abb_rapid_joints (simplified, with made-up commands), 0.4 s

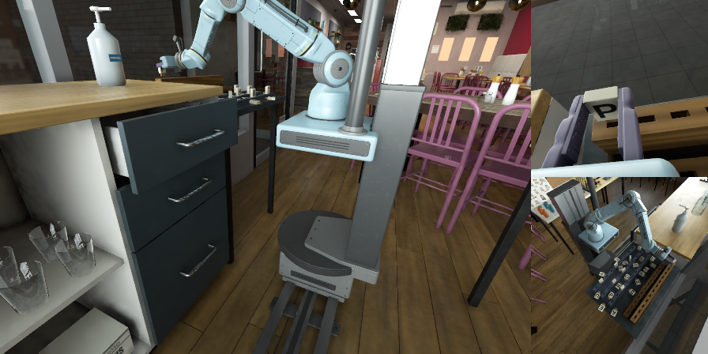R joints -35 54 -45 96 7 -45 -130, 792 58 955, 98 -1 -20, -1 -100 1, 31. Torso joints 454. Base. Camera -127 988 982, 37 -83 -42, -91 -42 3
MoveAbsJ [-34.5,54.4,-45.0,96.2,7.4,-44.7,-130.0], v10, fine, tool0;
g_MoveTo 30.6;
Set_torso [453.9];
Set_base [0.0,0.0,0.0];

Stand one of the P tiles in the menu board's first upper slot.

MoveAbsJ [-34.4,55.0,-44.8,96.3,7.3,-45.4,-129.9], v20, fine, tool0;
g_MoveTo 21.0;
